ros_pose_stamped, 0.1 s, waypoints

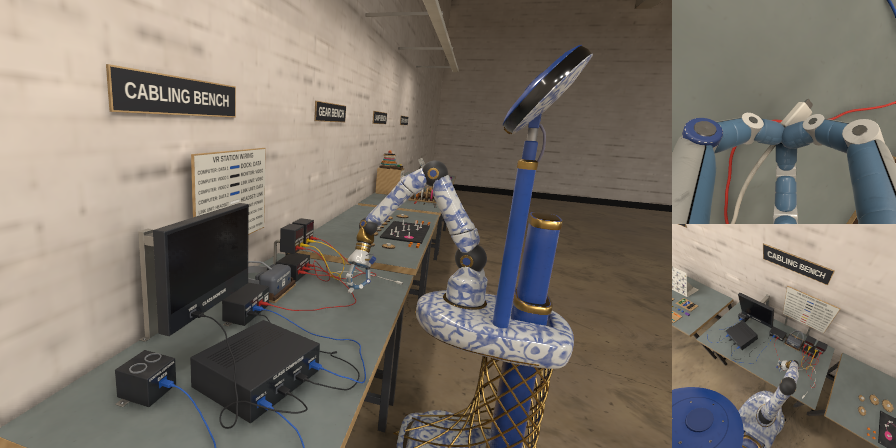R 472 100 80, 6 46 -89, 96 20 17, 0, tips 0 -8 133, 5 3 131, -8 7 134. Base. Camera 96 1527 702, 30 -92 -24, -95 -32 6
pose: {position: {x: 0.4724, y: 0.1000, z: 0.0798}, orientation: {x: -0.597, y: -0.766, z: -0.205, w: 0.121}}
gripper: {position: 0.0001}
thumb: {thumb_x: 0.0000, thumb_y: -0.0082, thumb_z: 0.1334}
index: {index_x: 0.0048, index_y: 0.0034, index_z: 0.1307}
middle: {middle_x: -0.0075, middle_y: 0.0066, middle_z: 0.1339}
base: {forward: 0.0000, left: 0.0000, turn_left: 0.000}

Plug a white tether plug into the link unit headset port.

pose: {position: {x: 0.5128, y: 0.1405, z: 0.0755}, orientation: {x: -0.707, y: -0.668, z: -0.215, w: 0.090}}
gripper: {position: 0.0226}
thumb: {thumb_x: 0.0000, thumb_y: 0.0138, thumb_z: 0.1134}
index: {index_x: -0.0192, index_y: -0.0114, index_z: 0.1038}
middle: {middle_x: 0.0195, middle_y: -0.0112, middle_z: 0.1010}
base: {forward: 0.0001, left: 0.0000, turn_left: 0.000}
